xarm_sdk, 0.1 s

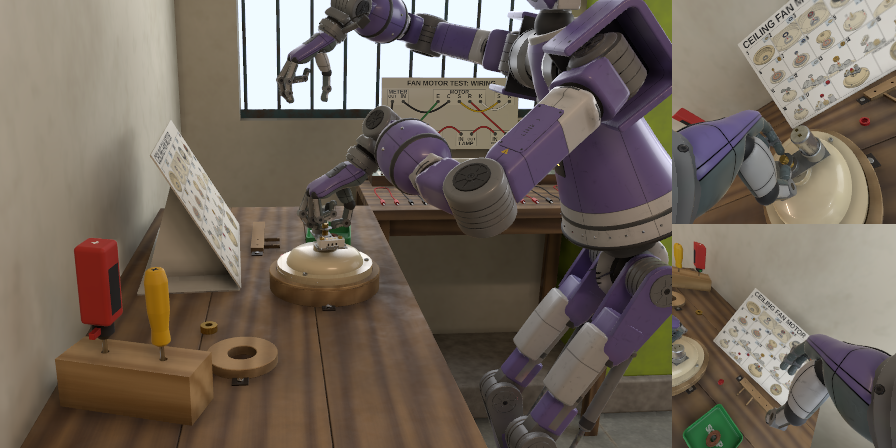R 524 -232 333, 1 0 -100, 97 26 1, 62, tips 15 8 124, 24 85 125, 6 85 125, -10 40 66. L 501 50 112, 3 1 -100, -99 -16 -3, 9, tips 17 -29 106, 18 -62 109, 6 -44 67, -10 -41 59. Base. Camera 586 1306 509, -8 -95 -29, -100 8 1
right.set_servo_cartesian([523.6, -232.5, 332.5, 179.7, -0.1, 104.9])
right.set_gripper_position(552)
right.move_thumb(15.2, 8.1, 124.0)
right.move_index(23.5, 85.5, 125.3)
right.move_middle(6.1, 85.3, 125.0)
right.move_ring(-10.2, 40.2, 66.4)
left.set_servo_cartesian([501.4, 50.1, 112.4, -178.1, 0.0, -80.6])
left.set_gripper_position(83)
left.move_thumb(17.0, -28.9, 106.3)
left.move_index(18.0, -62.4, 108.5)
left.move_middle(6.3, -44.2, 67.0)
left.move_ring(-9.9, -41.2, 59.5)
base.move(0.0, 0.0, 0.0)

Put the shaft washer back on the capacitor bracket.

right.set_servo_cartesian([523.7, -232.5, 332.5, 179.7, -0.1, 104.9])
right.set_gripper_position(550)
right.move_thumb(15.2, 7.7, 124.1)
right.move_index(23.0, 85.6, 125.2)
right.move_middle(6.1, 85.4, 124.8)
right.move_ring(-10.2, 40.1, 66.8)
left.set_servo_cartesian([501.4, 50.1, 102.4, -178.2, 0.0, -80.6])
left.set_gripper_position(52)
left.move_thumb(16.5, -30.7, 105.1)
left.move_index(18.7, -58.3, 106.5)
left.move_middle(6.3, -44.2, 66.9)
left.move_ring(-9.9, -41.1, 59.6)
base.move(0.2, 0.2, 0.0)
